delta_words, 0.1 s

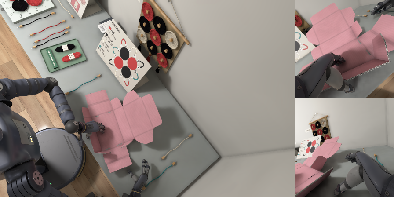R 158 1330 35, -25 50 83, 77 -42 49, 96, tips 15 -12 123, 21 106 124, 4 106 125, -12 107 121, -27 101 104. L -110 1348 227, 6 98 -18, -91 -2 -42, 86, tips 15 2 125, 21 -97 126, 4 -100 125, -12 -98 122, -28 -99 105. Camera 2169, 16 93 34, 99 -17 0

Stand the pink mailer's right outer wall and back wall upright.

R left 4 down 6 away 31 tipnear 1 cw 1 tipleft 4t500500500i500499501m500500500r500500500l499503498 L left 2 down 13 near 1 tipnear 1 tipleft 2 close 18t500492499i500509499m500512500r500511500l500507503
